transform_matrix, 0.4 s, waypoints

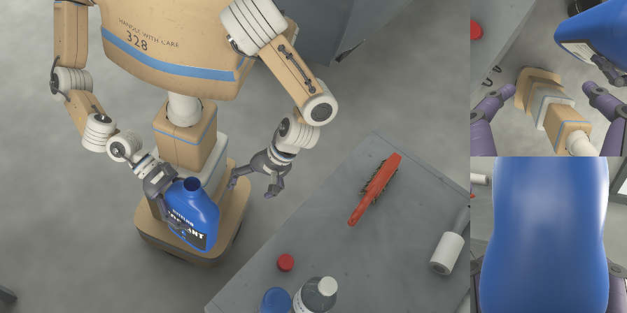R 427 248 213, 27 88 -38, 96 -25 11, 59, tips 0 -43 146, 0 33 146. L 324 353 245, 25 -27 -93, 30 -89 34, 83, tips 0 50 146, 0 -49 147. Camera 752 446 1137, -48 -16 -86, -38 92 5
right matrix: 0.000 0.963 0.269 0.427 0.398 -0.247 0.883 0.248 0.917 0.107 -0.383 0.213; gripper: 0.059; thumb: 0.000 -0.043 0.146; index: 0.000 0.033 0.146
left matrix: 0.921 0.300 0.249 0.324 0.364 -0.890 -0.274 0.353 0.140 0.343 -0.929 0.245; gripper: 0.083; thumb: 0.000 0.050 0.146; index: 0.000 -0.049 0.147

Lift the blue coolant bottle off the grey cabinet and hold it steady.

right matrix: -0.022 0.959 0.284 0.437 0.506 -0.234 0.830 0.243 0.862 0.162 -0.480 0.213; gripper: 0.044; thumb: 0.000 -0.010 0.138; index: 0.000 -0.012 0.127
left matrix: 0.624 0.745 0.235 0.317 0.781 -0.591 -0.203 0.400 -0.012 0.310 -0.951 0.186; index: 0.000 -0.050 0.147
